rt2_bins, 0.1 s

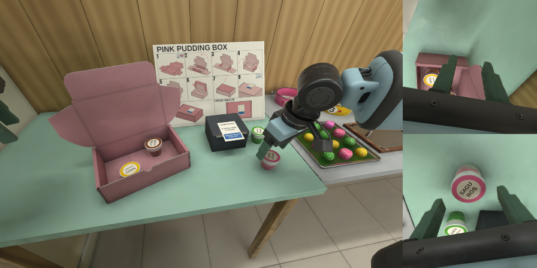R 491 -310 66, 20 4 -98, -24 97 -1, 78. L 558 254 216, 23 5 -97, 94 23 23, 38. Base. Head -16 40. Camera 224 -23 406, 74 -21 -64, -28 -96 0

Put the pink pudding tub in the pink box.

0 128 128 118 128 129 128 82 128 128 128 128 128 128 168 128 128 128 128 128
